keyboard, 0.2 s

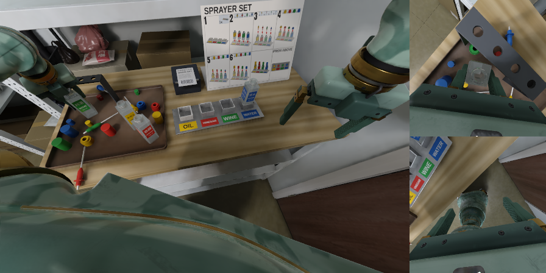R 243 256 177, 0 100 -1, 95 0 -31, 110. L -479 361 374, -22 94 26, 76 -1 65, 43. Base. Head 18 60. Camera 457, 0 87 50, 100 0 0

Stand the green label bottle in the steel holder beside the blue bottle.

L> r14 s1 x8
